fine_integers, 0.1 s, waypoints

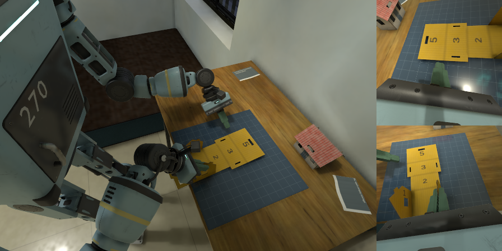R 433 -50 835, 69 18 -70, 34 -93 11, 1. L 550 148 792, 43 -57 -70, -90 -27 -34, 0. Base. Camera 363 -324 1416, 4 61 -79, 100 -6 1
43276,-4984,83482,-28059,-5647,-11982,146,54973,14803,79176,20884,-17850,11340,0,0,0,0

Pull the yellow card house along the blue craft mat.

43153,-4977,83589,-28087,-5631,-11877,26,54943,14755,79134,20827,-17931,11333,0,21,-34,0
